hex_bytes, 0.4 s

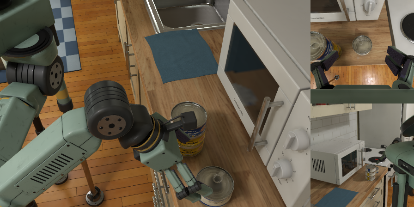R 77 548 357, 61 78 10, 16 1 -99, 120. Camera 664, 0 72 70, 100 0 0

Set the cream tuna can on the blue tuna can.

789844A098E07FF70400A
